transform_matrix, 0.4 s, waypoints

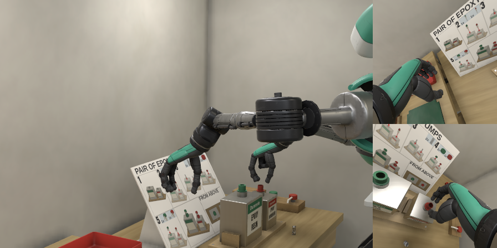R 472 -194 181, 0 -1 -100, 99 -14 0, 26, tips 15 27 124, 24 68 125, 6 68 126, -10 40 62, -22 40 56. L 527 247 246, -1 0 -100, -100 -5 1, 48, tips 15 -16 124, 21 -78 125, 4 -79 125, -12 -79 122, -27 -81 109. Base. Camera -236 1603 674, 48 -86 -16, -87 -49 1
right matrix: 0.139 0.990 0.001 0.472 0.990 -0.139 -0.007 -0.194 -0.007 0.002 -1.000 0.181; gripper: 0.026; thumb: 0.015 0.027 0.124; index: 0.024 0.068 0.125; middle: 0.006 0.068 0.126; ring: -0.010 0.040 0.062; little: -0.022 0.040 0.056
left matrix: 0.046 -0.999 -0.006 0.527 -0.999 -0.046 0.000 0.247 0.000 0.006 -1.000 0.246; gripper: 0.048; thumb: 0.015 -0.016 0.124; index: 0.021 -0.078 0.125; middle: 0.004 -0.079 0.125; ring: -0.012 -0.079 0.122; little: -0.027 -0.081 0.109
base: 0.000 0.000 0.000

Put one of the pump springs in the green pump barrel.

right matrix: 0.226 0.974 0.004 0.408 0.974 -0.226 -0.006 -0.197 -0.005 0.005 -1.000 0.172; gripper: 0.014; thumb: 0.016 0.037 0.122; index: 0.024 0.063 0.124; middle: 0.006 0.061 0.123; ring: -0.010 0.040 0.064; little: -0.021 0.039 0.058
left ring: -0.012 -0.078 0.122
